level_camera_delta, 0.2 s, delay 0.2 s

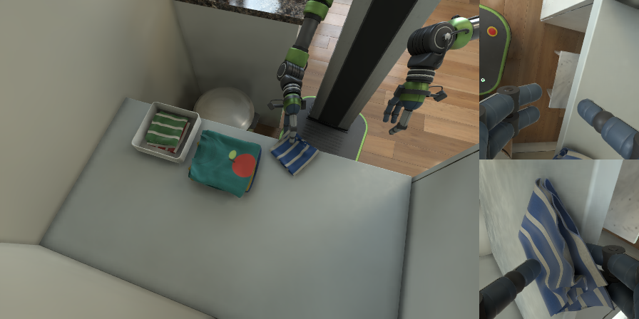R 140 808 400, -2 59 -81, 1 81 59, 35, tips 0 -25 145, 12 27 146, -12 27 146. L 431 698 388, -5 96 -27, -19 -28 -94, 33, tips 0 26 145, 12 -24 146, -12 -25 147. Base. Camera 831, -5 93 37, 100 5 0

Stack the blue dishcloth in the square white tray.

R500496503500500500490t500504500i500496501m500495500 L500500500500500500501t500500500i500500500m500500500 B500500500
